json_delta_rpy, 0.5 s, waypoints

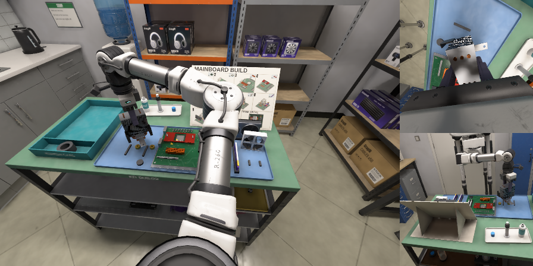R 788 145 160, 0 0 -100, 95 30 0, 44. Base. Head -11 43. Camera 252 -16 540, 72 -14 -68, -20 -98 0

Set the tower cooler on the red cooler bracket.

{"arm": {"position": {"x": -9.7, "y": -137.7, "z": 21.5}, "rotation": {"roll": -0.1, "pitch": 0.4, "yaw": 45.7}, "grip": 0.31}, "base": {"forward": -0.2, "left": 0.0, "turn_left": 0.0}}
